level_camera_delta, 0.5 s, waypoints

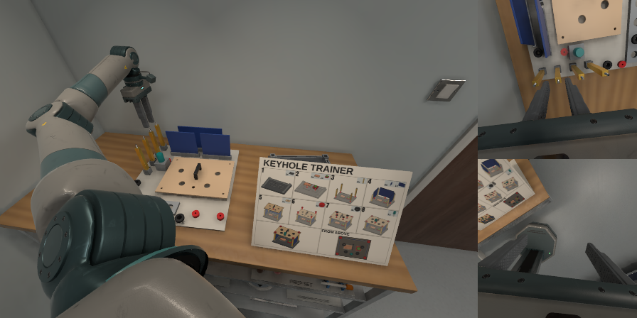R 464 214 22, 0 100 0, 68 0 -74, 128. L -402 421 731, 0 100 -1, -12 -1 -99, 35. Base. Head 47 41. Camera 629, 0 66 75, 100 0 0

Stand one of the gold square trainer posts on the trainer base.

R500500500500500500500 L496570498501499500500 B500500500
